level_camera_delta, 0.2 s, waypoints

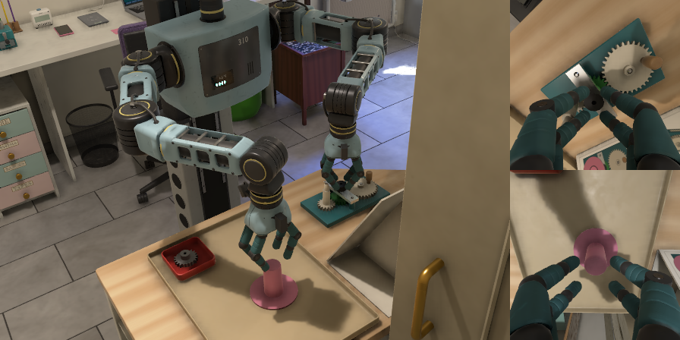R -22 752 806, 0 100 0, 83 0 56, 36, tips 19 -26 131, 19 26 131, -19 26 131, -19 -26 131. L 154 788 1089, 0 100 0, 100 0 -4, 12, tips 19 14 131, 19 -14 131, -19 -14 131, -19 14 131. Base. Camera 862, -4 56 83, 100 7 0

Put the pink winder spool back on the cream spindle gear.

R500500500t500500500i500500500m500500500r500500500 L500503500500442500499t500501500i500500500m500500500r500500500 B500500500
